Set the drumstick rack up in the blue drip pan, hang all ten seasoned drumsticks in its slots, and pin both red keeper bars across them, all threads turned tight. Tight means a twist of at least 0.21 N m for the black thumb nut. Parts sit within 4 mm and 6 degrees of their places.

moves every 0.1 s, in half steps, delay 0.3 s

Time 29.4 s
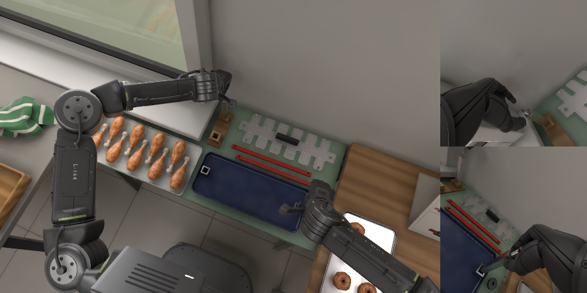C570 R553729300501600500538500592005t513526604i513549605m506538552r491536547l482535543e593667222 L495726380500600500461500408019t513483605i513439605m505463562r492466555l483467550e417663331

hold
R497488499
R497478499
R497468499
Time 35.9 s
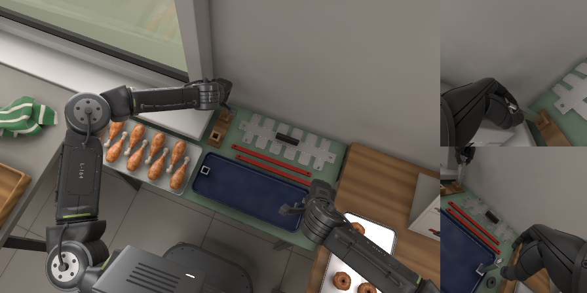C570 R553726299500600500538500592026t512513605i512566606m506537562r491534555l482532550e593666221 L496738380500600500461500408009t513475604i513444605m505463562r492466555l483467550e419670332

Lt501494498i501506498m500500499r500500499l500500499
Lt501489497i501510497m500500497r500500497l500500498
Lt501488496i502511496
Lt501488496m500500497l500500498
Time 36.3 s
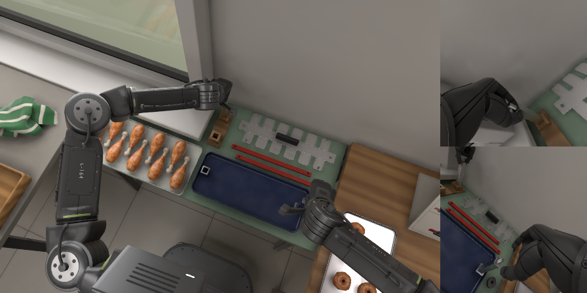C570 R553726299500600500538500592026t512513605i512566606m506537562r491534555l482532550e593666221 L496738380500600500461500408005t513473605i513447606m505463562r492466555l483467550e419670332

Lt501488496i502511496m500500497r500500498l500500498
Lr500500498
Lm500500497r500500498l501500498
hold
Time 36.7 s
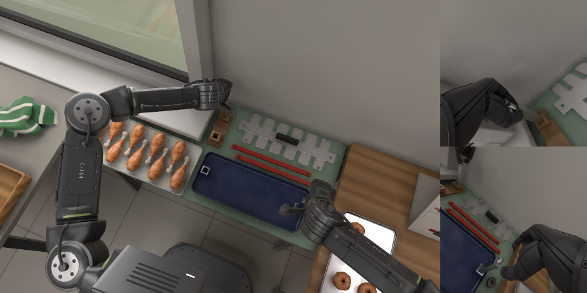C570 R553726299500600500538500592026t512513605i512566606m506537562r491534555l482532550e593666221 L496738380500600500461500408004t513472604i513449605m505463560r492466553l482467548e419670332

Lm500500497r500500498l500500498
hold
Rt500497500i501504500m499500504
Rt500490501i503511501m499503519 Lm500499498r500499498l500499499
Rt500483500i504517500m499521536
Rt501481499i505516499m500541537
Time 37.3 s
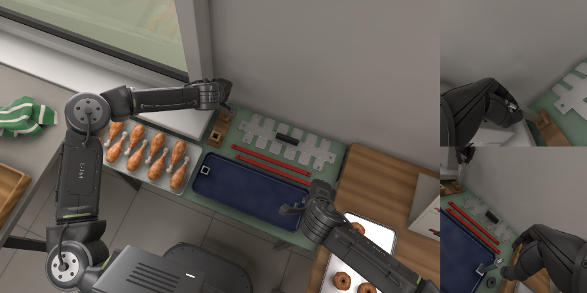C570 R553726299500600500538500592026t512513605i512566606m506537562r491534555l482532550e593666221 L496738380500600500461500408004t513472604i513448605m505463554r492467549l482467544e419670332

Rt501486498i505513498m501542523
Rm501531506
Rm501518500 Lr499499499l500499499
hold
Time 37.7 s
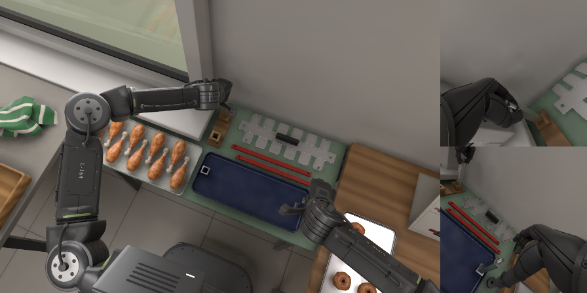C570 R553726299500600500538500592068t513494605i517584606m504565603r491534555l482532550e593666221 L496738380500600500461500408004t513472604i513448605m505462553r492466548l482466544e419670332

R498498501t500502501i500497501m500496500 L497494499
R498496518t500508501i500492501m500488500 L497476499e501484497
R495496540t500511501i500488500m500488500 L497452499
R494496563t500511500m500488500 L499426496
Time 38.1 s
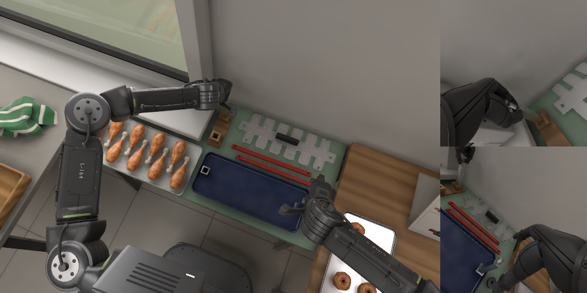C570 R553726299500600500538500592081t513490603i520588605m505589605r491534555l482532550e593666221 L496738380500600500461500408004t513472604i513448605m505462553r491465547l482465543e419670332

R491500579m500488500 L497410491
R490506588t500504499i500494499m500488500 L487414462
R490514588t500505499i500489500m500490500 L476432430e457456485
R490520588t500510500i500487500m500495500 L465458398e445458483
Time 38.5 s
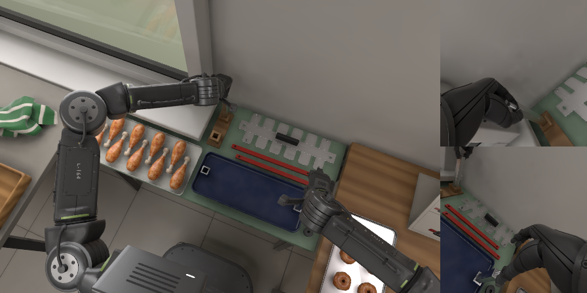C570 R553725306500600499538500592059t513502606i520575606m505573605r491534555l482532550e592665227 L496730380500600500461500408004t513472604i513448605m505462553r491465547l482465543e418666332

R487528585t500511500i500495500m500497500 L459480379e443466481
R487532585t500510500i500496500 L455494369e447476482
R489534584t500501500i500497500m500497500 L455500368e452480483
R489534584t499500500i500498500m500499500 L457502369
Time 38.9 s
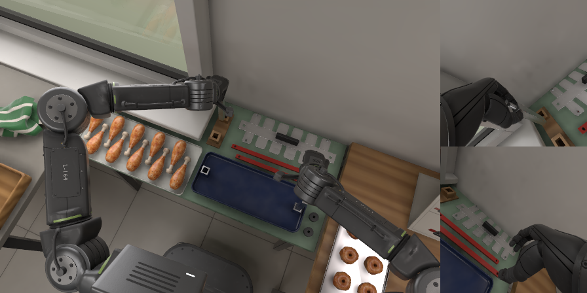C570 R551728321500600499538501592040t513510605i520563605m505562605r491534555l482532550e588663240 L492719369500600501461501408004t513472604i513448605m505462553r491465547l482465543e412659329

R488536582t500502500 L458504373
R490540582t500508499i500498500m500498499e457526572 L463504386
R491544579t500503500i501500500m500501500e456530568 L469504405
R496552573m500501500e456536562 L476502430e496486493
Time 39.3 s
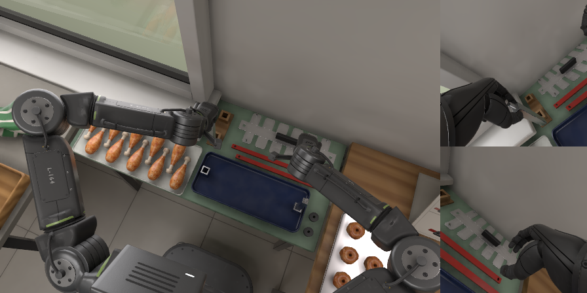C570 R549734336500600499538501592033t513514605i520561605m505560605r491534555l482532550e583665253 L485719348500600501461501408004t513472604i513448605m505462553r491465547l482465543e403655326

R496560569i500501500e458544557 L483502451e502482493
R501568559t500499500e460550550 L490504472499500503500e506480494
R504572549e464554542 L497506484e509484497
R506568536504502499500e469550534 L499508492t502488497r500499500e510490499
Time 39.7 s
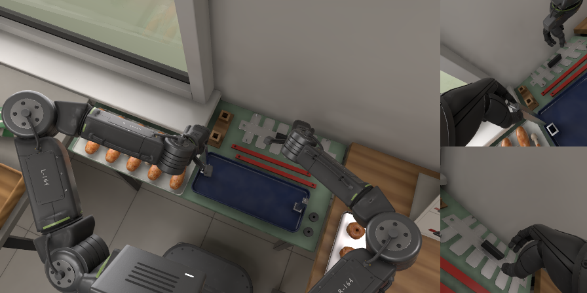C570 R548742349500600499538501592029t513519605i520561605m505560605r491534555l482532550e576670265 L480720333500600501461501408004t513472604i513448605m505462553r491465547l482465543e399654325

R507558525 L499508496
R505538513 L499506498
L499506498
L499504498
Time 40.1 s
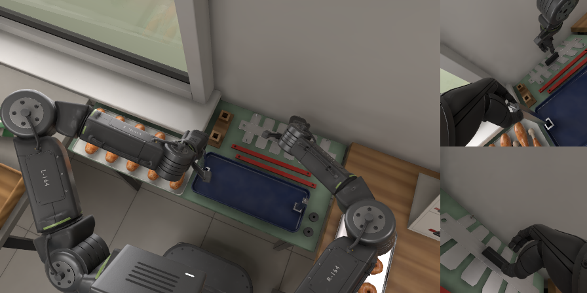C570 R548753357500600499539501592030t513518605i520561605m505561605r491534555l482532550e569678272 L479721330499600500461500408004t513472604i513448605m505462553r491464547l482465543e400651324

R499500498 L499504498
L499504498
L499504498
hold
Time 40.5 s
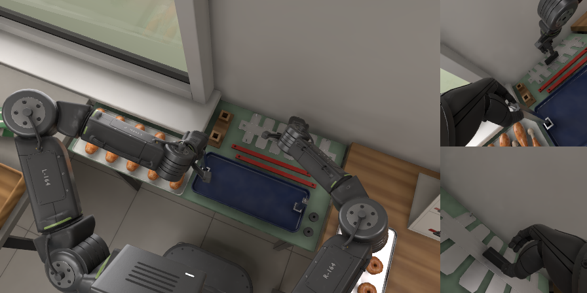C570 R549757359501600500539500592030t513518605i520561605m505561605r491534555l482532550e568681274 L479722330499600500461500408004t514472605i513448605m505462553r491464547l482465543e401651324

hold
hold
hold
hold
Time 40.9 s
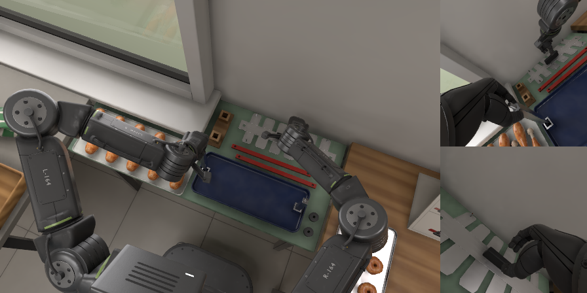C570 R549757359501600500539499592030t513518605i520561605m505561605r491534555l482532550e568681274 L479723330499600500461500408004t514472605i513448605m505462553r491464547l482465543e401651324

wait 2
L501500496
L500504494
L501508491
L501510491
L501512491
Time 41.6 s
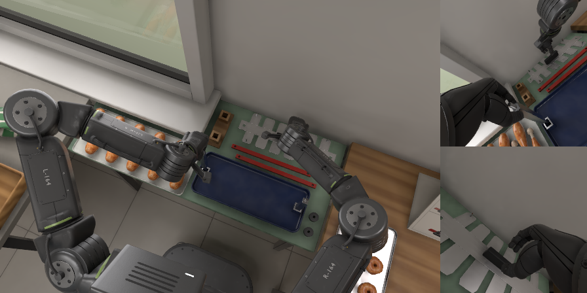C570 R549757359501600500539499592030t513518605i520561605m505561605r491534555l482532550e568681274 L479723330499600500461500408004t514472605i513448605m505462553r491464547l482465543e401651324

L500512494
L500514494
L499512496
L499512496
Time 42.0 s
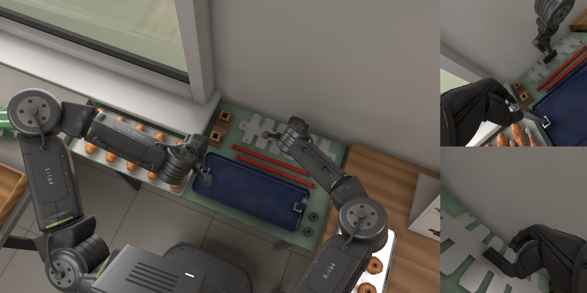C570 R549757359501600500539499592030t513518605i520561605m505561605r491534555l482532550e568681274 L479725329499600500461500408004t514472605i513448605m505462553r491464547l482465543e402652325

L499512496
L499514498
L499514498
L499514498
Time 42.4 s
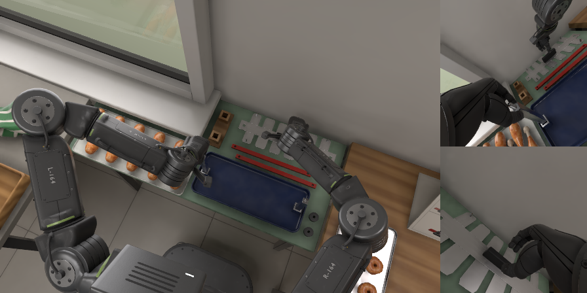C570 R549757359501600500539499592030t513518605i520561605m505561605r491534555l482532550e568681274 L479728329499600500461500408004t514472605i513448605m505462553r491464547l482465543e403654326

L499514498
L499512498
L499512498
L499512498e507504502
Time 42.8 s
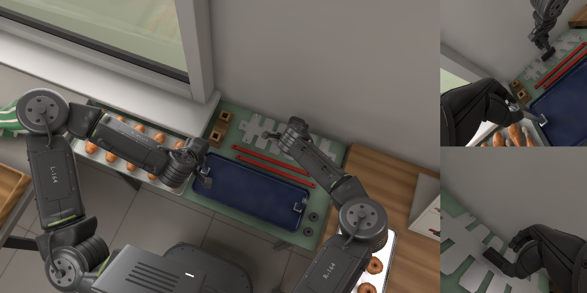C570 R549757359501600500539499592030t513518605i520561605m505561605r491534555l482532550e568681274 L479730329499600500461500408004t514472605i513448605m505462553r491464547l482465543e403655327

L500514500e508504504
L502512499
L502512499
L499514498
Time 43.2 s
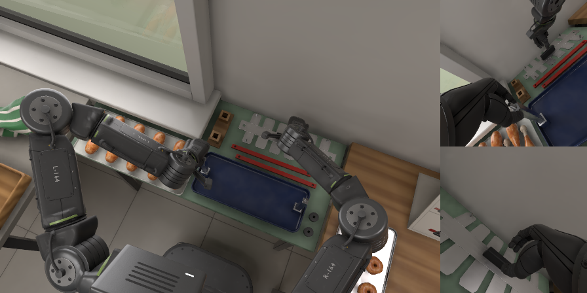C570 R549757359501600500539499592030t513518605i520561605m505561605r491534555l482532550e568681274 L479733329499600500461500408004t514472605i513448605m505462553r491464547l482465543e404657327

L499514498
L499512498
L499512498
L499512498
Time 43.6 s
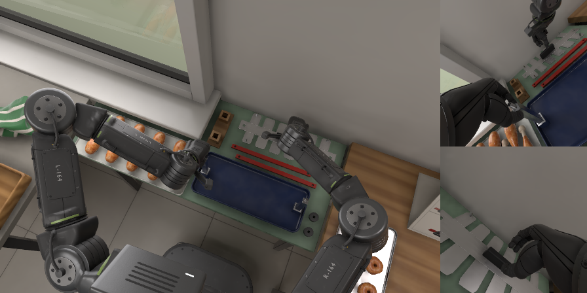C570 R549757359501600500539499592030t513518605i520561605m505561605r491534555l482532550e568681274 L479735329499600500461500408004t514472605i513448605m505462553r491464547l482465543e405658328

L499514498
hold
hold
L499502498t500488496i501511497
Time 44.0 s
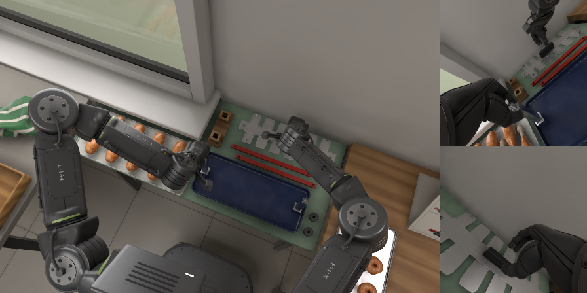C570 R549757359501600500539499592030t513518605i520561605m505561605r491534555l482532550e568681274 L479738329499600500461500408004t514472605i513448605m505462553r491464547l482465543e406659329

hold
hold
L499498498
hold
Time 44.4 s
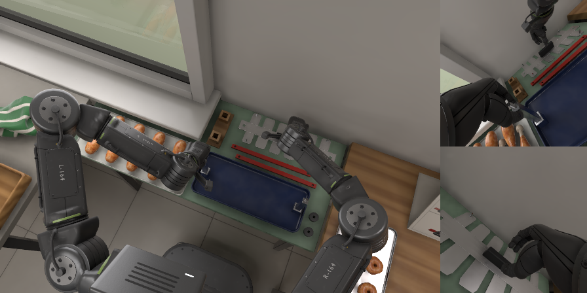C570 R549757359501600500539499592030t513518605i520561605m505561605r491534555l482532550e568681274 L479738329499600500461500408004t513472605i513448605m505462553r491464547l482465543e406660329

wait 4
R501516497 Lt501491497i501509497
R501532497 L501498497t500497499i500503499
R501542497 L501496497t500501500i500499500
R501540497500500500500 L502492499t500501500i500499500
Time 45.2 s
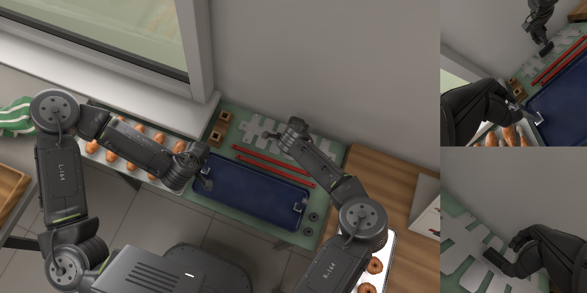C570 R549757359501600500539499592030t513518605i520561605m505561605r491534555l482532550e568681274 L479738329499600500461500408004t513471604i513448605m505462553r491464547l482465543e406660329

R499536496 L499472498t500502500i500498500
R499530496 L499450498t500502500i500498500
L499434498t500506500i500495500m500500501r500501501l500501501
R499508498 L499434496t500511500i500490500m500501505l500500502
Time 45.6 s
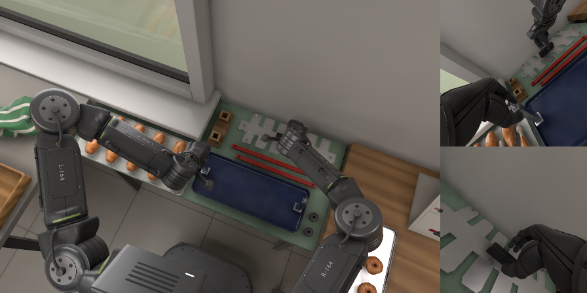C570 R549763359501600500539500592030t513518605i520561605m505561605r491534555l482532550e567685274 L480738329499600500461500408006t513473605i513446606m505462553r491464547l482465543e406660329

L499452498t500512500i500491500m500502506r500501505l500501503
L499472498t500508500m500501506r500501504l501503504
Lm500500505l501502504
Lr500501503l500500503
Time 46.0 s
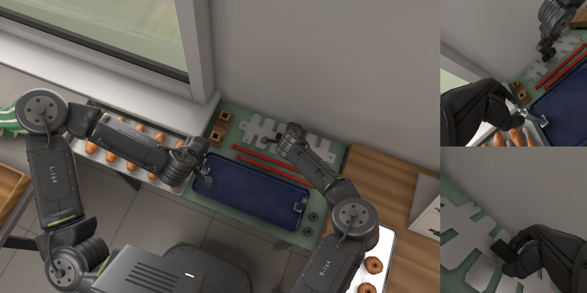C570 R549767359501600500539500592030t513518605i520561605m505561605r491534555l482532550e566688275 L480728329499600500461500408018t513481605i513438606m505463556r491465548l481465544e403655327

Ll500500502
Lm500500501
Lr500500502l501500501
hold
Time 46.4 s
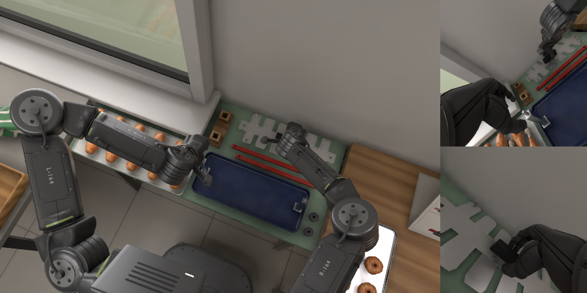C570 R549767359501600500539500592030t513518605i520561605m505561605r491534555l482532550e566688275 L480726329499600500461500408025t512487605i513435606m505464561r492466553l482467549e402654326

R501498497 L499500498
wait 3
Rt500504500i500498500m500497500
Rt500506500i500495500m500495500
Rt500506500
Rt500505500i500495500m500495500
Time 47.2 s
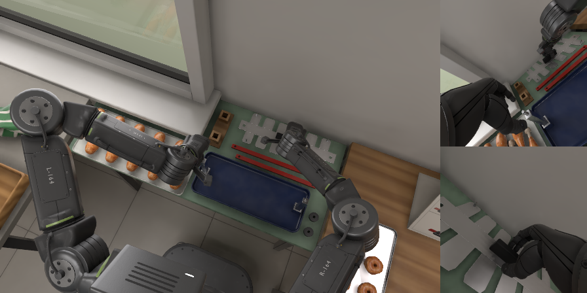C570 R549767359501600500539500592030t513518605i520561605m505561605r491534555l482532550e566688275 L479726329499600500461500408025t513487605i513435606m505464562r492467555l482467550e402654326

Rt500505500i500495500m500495500
Rt500505500i500495500m500495500
Rt500505500i500495500m500495500
Rt500501500i500495500m500495500
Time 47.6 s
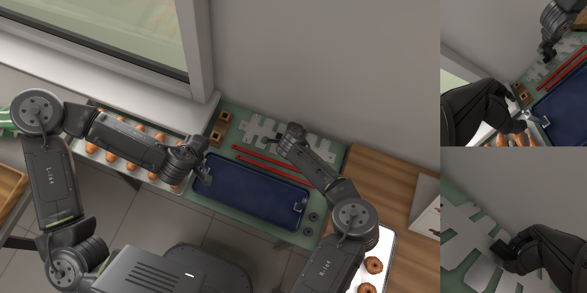C570 R549767359501600500539500592019t513524605i520556605m505555605r491534555l482532550e566688275 L479726329499600500461500408025t513487605i513435606m505464562r492467555l482467550e402654326

Ri500495500m500495500
Rt500504499i500499500m500499500
Rt500509497i499498498m500498498
Rt501514496i499496498m500496497r500500497l501500498
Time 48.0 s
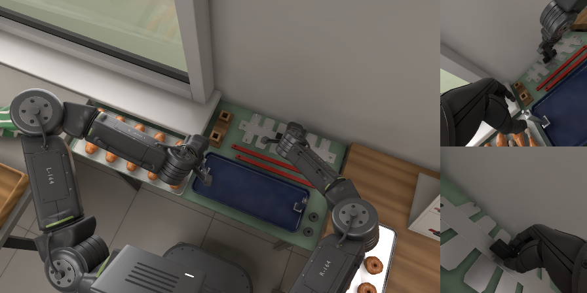C570 R549767359501600500539500592010t513527605i520550606m505550606r491534555l482532550e566688275 L479726329499600500461500408025t513487605i513435606m505464562r492467555l482467550e402654326

Rt501514495i499495498m500495497
Rt501513496
Rr500500498l501501498
Rr500500498
Rr500500498l501500498
Rr500500498l500500498
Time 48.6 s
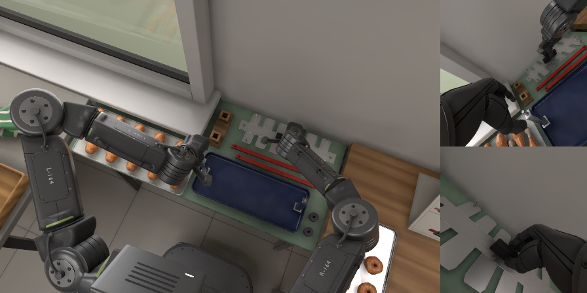C570 R549767359501600500539500592008t513529605i520549605m506549605r492534552l483533547e566688275 L479726329499600500461500408025t513487605i513435606m505464562r492467555l482467550e402654326

hold
Rr500501498l500500498 Lt500501500i500499500m500500501
Lt500506501i501493501m499499510
Lt500514501i504484501m499490528
Lt500519499i505481499m499465539
Rm499494498r500501499l500501499 Lt500517498i504486498m500454532
Li504492498m501459514
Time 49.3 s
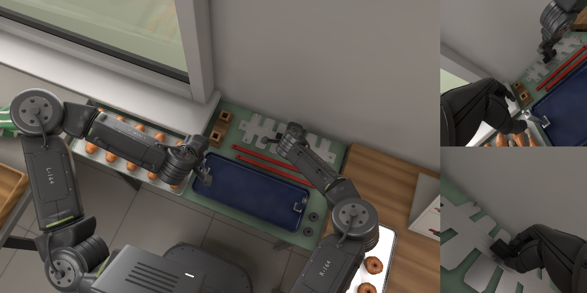C570 R549767359501600500539500592008t513529605i520549605m506549605r492534549l482533544e566688275 L479726329499600500461500408026t512487605i513434606m505464563r492467555l482467550e402654326

Lm501476502
hold
hold
R499482498 L478496510500512500500t500491501i500506501m500506499e460500488
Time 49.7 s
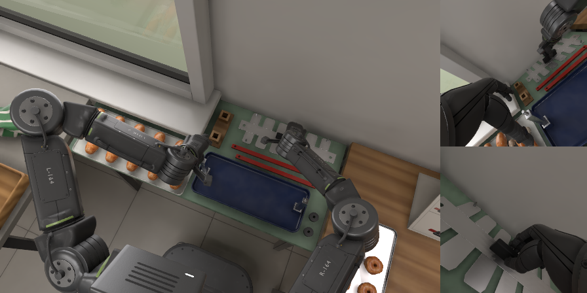C570 R549767359501600500539500592008t513529605i520549605m505549605r492535548l482534543e566688275 L479726329499600500461500408075t512508604i518414605m504426606r492467555l482467550e402654326

R499464498 L453494524500524500500t500485501i500512501m500512499e418508475
R499436496 L428490535499536498500t500486501i500511501m500511500e374528459
R493412492e514444491 L415488542499542498500t500488500i500507499m500512500e355556448
R482392483e516434486 L407488544500546500500t500495500i500507499m500512500e358576439
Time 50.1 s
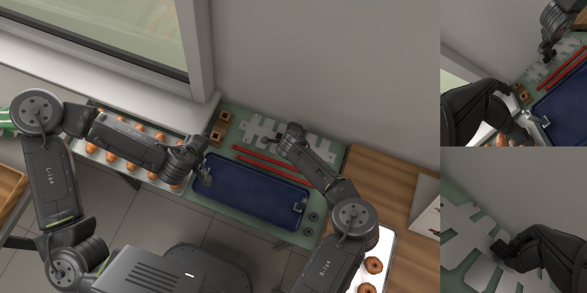C570 R549767359501600500539500592008t513529605i520549605m505549606r492535548l482534543e566688275 L479726330499600500460500408081t513508604i520413605m505412606r492467555l482467550e401654325

R471384470e519428481 L406490547500546500500t500494500i500508499m500507500e368578429
R458382457e518428477 L406490547500546500500t500496500i500503500m500505500
R451382449e513428476 L409490548502546499500t500501500m500501500
R443384444e509430476 L418488543502542499500t500496500i500502500m500503500
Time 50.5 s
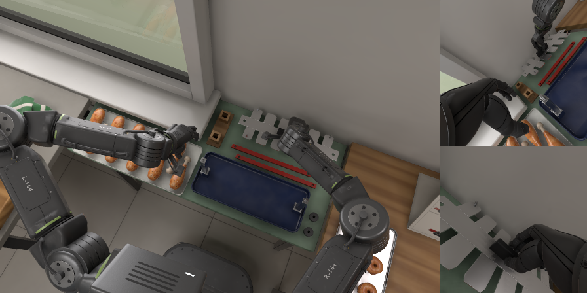C570 R549757358501600500539499592008t513529605i520549605m505549606r492535548l482534543e569680273 L468724335500600500443499418055t513493605i520425606m505426605r492467555l482467550e379661318

R441388440500500500500e505434477 L432490536502536499500t500499500i500502500m500501500
R436400429e502436476 L455492522502524499500t500498500i500501500m500501500
R434416417e502444476 Lt500493499i500503499m500504499r500500499l500500499
R431442403e500450477 Lt500500499i500502500m501500500r500499500l500500501
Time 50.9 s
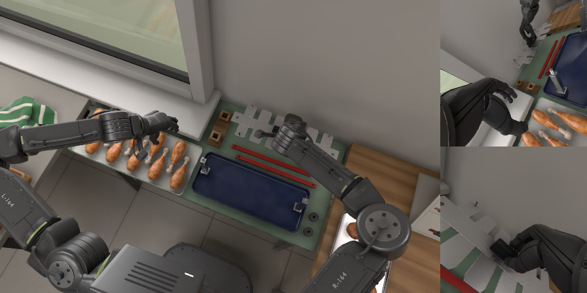C570 R541736351501600501539499592008t513529605i520550605m505549606r492535548l482534543e572668268 L451723345500600500422500438046t513490605i520430606m505432605r492467555l482467550e362671305

R431464391e491444480 Lt500501500m500499500
R431484386e480434484 L501498497r500500501l500500501
R434498387e473434490
R445510401e474454498
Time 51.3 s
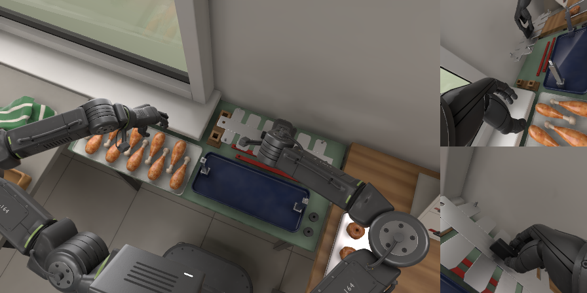C570 R530721339501600502539498592008t513529605i520550605m505549606r492535548l482534543e573658264 L445722348501600500416501446037t513485604i520434605m505435605r492466555l482467550e359674301

R459518419e476470504
R478516448e482484504
hold
R499502490
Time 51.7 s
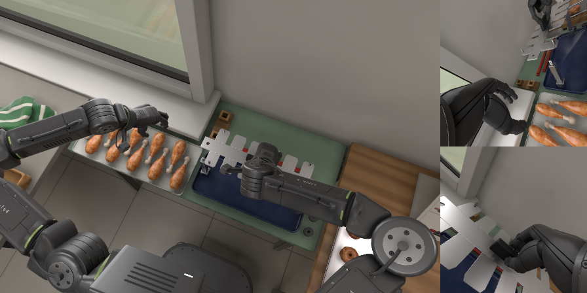C570 R519720321501600502539498592008t513529605i520550605m505549606r492535548l482534543e570648261 L445722348500600500416500446042t512488604i520434606m505433605r492466556l482467551e359674302

hold
hold
hold
hold
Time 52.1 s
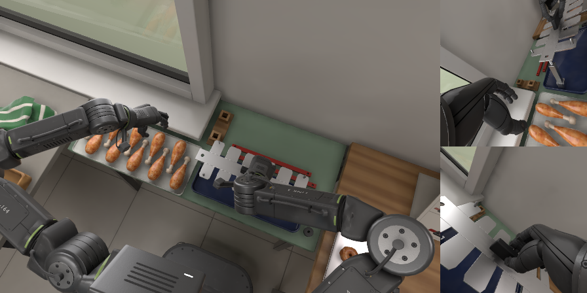C570 R516723315501600501539499592008t513529605i520550605m505549606r492535548l482534543e568646262 L445722348500600500416500446042t512488604i520434606m505433605r492466556l482467551e359674302

hold
Rt502511496i499494498m500493496r499501499l500501500
L503498497
hold
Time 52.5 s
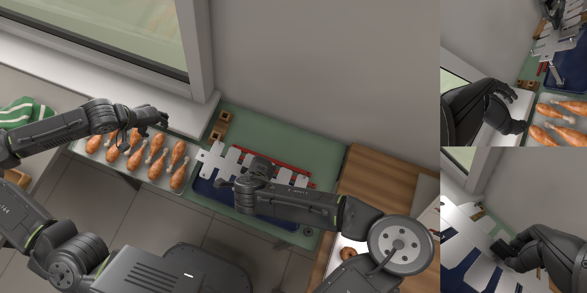C570 R516723315501600501539499592008t513529605i520550605m505549606r492535548l482534543e568646262 L445722348500600500416500446042t512488604i520434606m505433605r492466556l482467551e359674302

hold
hold
R501496496502498499500 L501498496
R501496496502496499500
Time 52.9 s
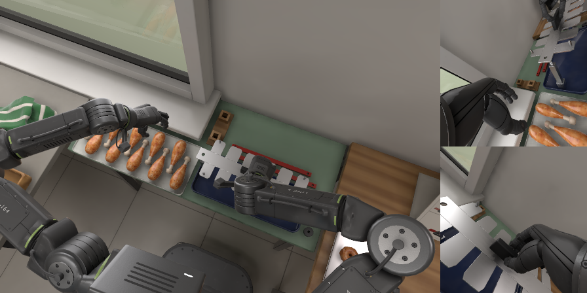C570 R516723315501600501539499592008t514529605i520549605m506549605r491536547l482535543e568646262 L446722348500600500416500446042t512488604i520434606m505433605r492466556l482467551e359674302

hold
Rt500512496
R501498496
hold
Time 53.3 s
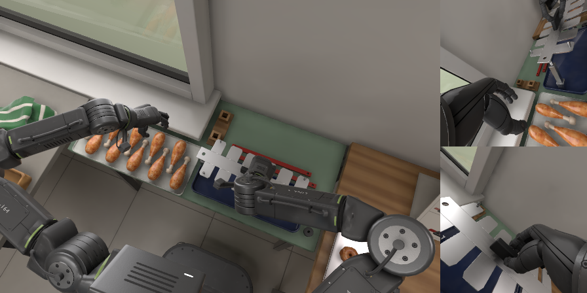C570 R516723315501600501538498592008t514529605i520549605m506549605r491536547l482535543e568646262 L446722348500600500416500446042t512488604i520434606m505433605r492466556l482467551e359674302

hold
hold
hold
hold
